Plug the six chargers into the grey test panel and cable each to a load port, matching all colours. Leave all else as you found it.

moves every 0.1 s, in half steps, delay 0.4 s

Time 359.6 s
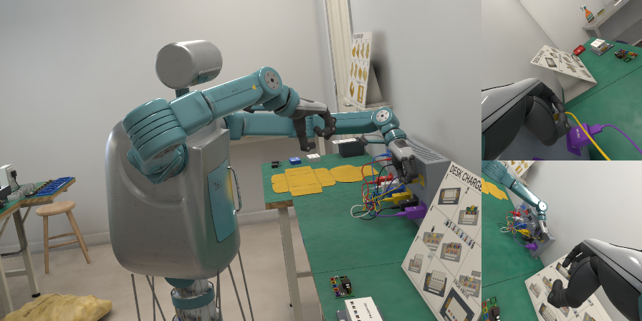C511 R538567570522597513582474551018t517524606i517570608m507543574e457536500 L604620646501598481479519596000t516462606i519449608m507456570e540576713

L500498500494500501500
L502500501494498501500
L502500501494498501500
L500500503494500501500
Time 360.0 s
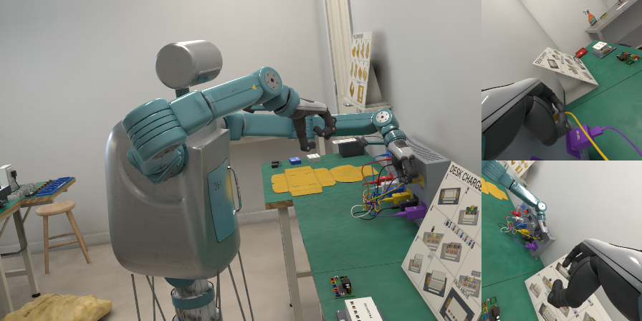C511 R538567570522597513582474551018t517524606i517570608m507543574e457536500 L604620646500597477478523595000t516462606i519449608m507456570e539577714

L500500500494500501500
L500500500494498501500
L500500500493498500500
L500500500492500501500
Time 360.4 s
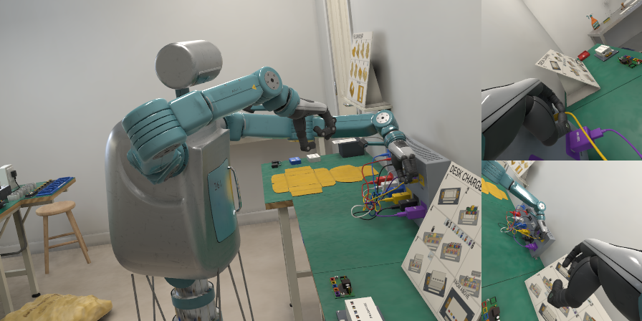C511 R538567570522597513582474551018t517524606i517570608m507543574e457536500 L604620646500596472477527594000t516462606i519449608m507456570e539579714

L500500500493500503500
L500500500494500501500
L500500500494500501500
L500500500494500501500
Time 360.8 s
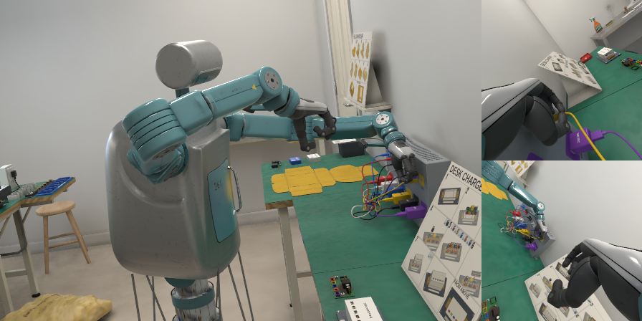C511 R538567570522597513582474551018t517524606i517570608m507543574e457536500 L604620646500595468476531592000t516462606i519449608m506456570e538580715

L500500500494498501500
L500500500494498501500
L500500500494500501500
L500500500494500501500
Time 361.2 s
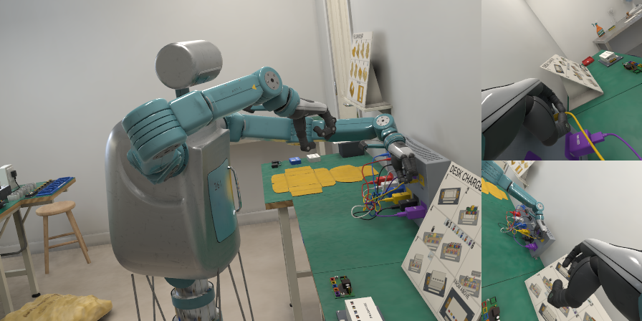C511 R538567570522597513582474551018t517524606i517570608m507543574e457536500 L604620646499593464476535591000t516462606i519449608m507456570e538581715

L500500500493500503500
L499500502493498503500
L500500500494498501500
hold
